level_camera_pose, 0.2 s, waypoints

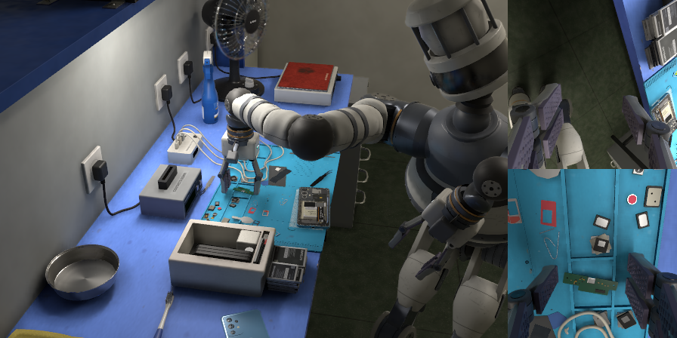R -37 782 1196, 0 100 1, -97 -1 25, 68. L 286 680 808, -38 88 27, -70 -47 54, 60. Camera 1576, 0 52 85, 100 1 0
R491696549500600501403499525068 L572670452462588527430453554060

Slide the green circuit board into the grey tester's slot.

R491696549500600499403500524068
